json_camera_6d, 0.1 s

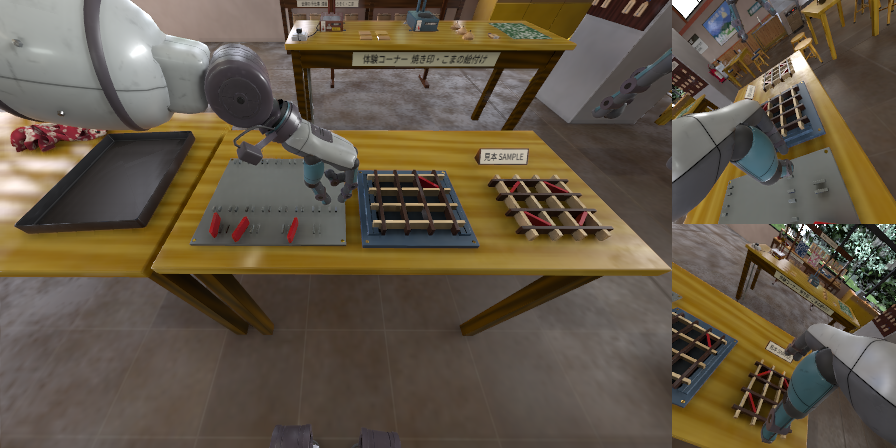R 465 -143 340, 0 61 79, 4 -79 61, 119, tips 21 -14 152, 30 130 154, 6 130 155. L -5 -60 481, 3 59 81, -98 18 -9, 3, tips 22 -42 153, 24 -75 155, 9 -55 93. Base. Head 3 52. Camera 421, 0 -61 -79
{"right": {"position": [0.465, -0.143, 0.340], "rotation": [-0.999, -0.037, 0.025, 0.044, -0.790, 0.611], "gripper": 0.119, "thumb": [0.021, -0.014, 0.152], "index": [0.030, 0.130, 0.154], "middle": [0.006, 0.130, 0.155]}, "left": {"position": [-0.005, -0.060, 0.481], "rotation": [0.200, 0.789, -0.581, -0.979, 0.179, -0.093], "gripper": 0.003, "thumb": [0.022, -0.042, 0.153], "index": [0.024, -0.075, 0.155], "middle": [0.009, -0.055, 0.093]}, "base": [0.000, 0.000, 0.000], "head": [0.045, 0.909]}

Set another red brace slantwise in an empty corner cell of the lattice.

{"right": {"position": [0.465, -0.143, 0.340], "rotation": [-0.999, -0.036, 0.027, 0.044, -0.790, 0.612], "gripper": 0.119, "thumb": [0.021, -0.014, 0.152], "index": [0.030, 0.130, 0.154], "middle": [0.006, 0.130, 0.155]}, "left": {"position": [-0.055, -0.039, 0.475], "rotation": [0.060, 0.795, -0.603, -0.998, 0.052, -0.031], "gripper": 0.003, "thumb": [0.022, -0.042, 0.153], "index": [0.024, -0.075, 0.155], "middle": [0.009, -0.055, 0.092]}, "base": [0.000, 0.000, 0.000], "head": [0.044, 0.909]}
